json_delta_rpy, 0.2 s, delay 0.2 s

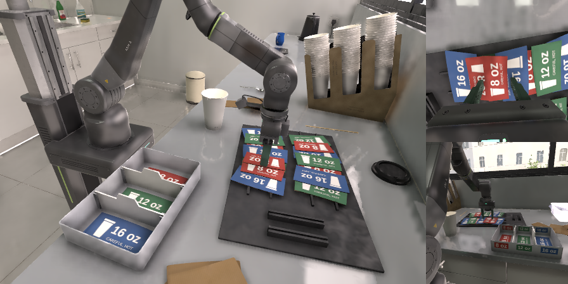R 624 -42 41, 0 0 -100, -3 100 0, 60. Base. Camera 630 -626 448, -22 80 -55, 96 29 4

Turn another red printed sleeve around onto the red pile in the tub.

{"arm": {"position": {"x": -0.6, "y": 1.0, "z": -7.8}}}
